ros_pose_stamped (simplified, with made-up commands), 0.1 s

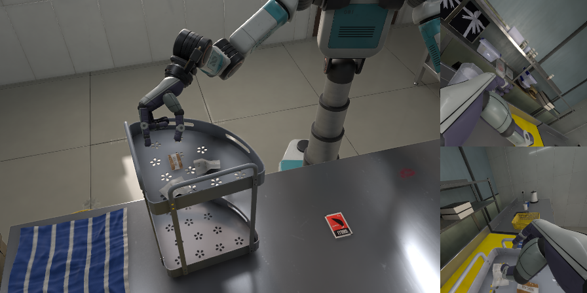R 676 -548 426, 74 21 -64, 30 -95 3, 28, tips 15 15 122, 15 80 123, 6 36 87, -9 32 78, -18 32 71. L 581 170 518, 45 -89 -8, -89 -45 6, 93, tips 15 10 122, 21 -103 119, 4 -105 123, -13 -106 119, -28 -101 98. Camera 1269 -377 1003, -70 -5 -71, -5 100 -3
right_pose: {position: {x: 0.6759, y: -0.5483, z: 0.4261}, orientation: {x: -0.896, y: -0.142, z: -0.419, w: 0.050}}
right_gripper: {position: 0.0277}
right_thumb: {thumb_x: 0.0148, thumb_y: 0.0153, thumb_z: 0.1217}
right_index: {index_x: 0.0149, index_y: 0.0795, index_z: 0.1231}
right_middle: {middle_x: 0.0063, middle_y: 0.0364, middle_z: 0.0873}
right_ring: {ring_x: -0.0085, ring_y: 0.0317, ring_z: 0.0782}
right_little: {little_x: -0.0183, little_y: 0.0324, little_z: 0.0706}
left_pose: {position: {x: 0.5808, y: 0.1695, z: 0.5175}, orientation: {x: 0.637, y: -0.366, z: 0.567, w: 0.373}}
left_gripper: {position: 0.0931}
left_thumb: {thumb_x: 0.0150, thumb_y: 0.0097, thumb_z: 0.1220}
left_index: {index_x: 0.0213, index_y: -0.1034, index_z: 0.1191}
left_middle: {middle_x: 0.0040, middle_y: -0.1049, middle_z: 0.1229}
left_ring: {ring_x: -0.0126, ring_y: -0.1056, ring_z: 0.1194}
left_little: {little_x: -0.0284, little_y: -0.1015, little_z: 0.0984}

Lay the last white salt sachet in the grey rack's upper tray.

right_pose: {position: {x: 0.6545, y: -0.5764, z: 0.4516}, orientation: {x: -0.897, y: -0.123, z: -0.422, w: 0.050}}
right_gripper: {position: 0.0278}
right_thumb: {thumb_x: 0.0144, thumb_y: 0.0150, thumb_z: 0.1218}
right_index: {index_x: 0.0148, index_y: 0.0799, index_z: 0.1230}
right_middle: {middle_x: 0.0063, middle_y: 0.0363, middle_z: 0.0873}
right_ring: {ring_x: -0.0085, ring_y: 0.0315, ring_z: 0.0774}
right_little: {little_x: -0.0182, little_y: 0.0321, little_z: 0.0710}
left_pose: {position: {x: 0.5802, y: 0.1696, z: 0.5178}, orientation: {x: 0.637, y: -0.366, z: 0.567, w: 0.372}}
